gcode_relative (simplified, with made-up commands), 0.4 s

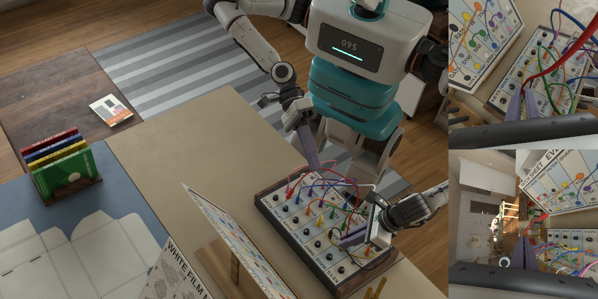R 530 131 344, 49 74 -46, -25 -38 -89, 2. L 523 261 102, 16 -48 -86, -94 -33 0, 11. Base. Camera 1320 452 1325, -53 -41 -75, -62 79 0

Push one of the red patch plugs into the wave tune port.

T1 G91 G1 X0.0 Y0.0 Z0.0 A0.0 B0.0 C0.0 S0.0
T2 G91 G1 X-0.4 Y-0.1 Z-11.9 A0.0 B0.0 C0.0 S0.0
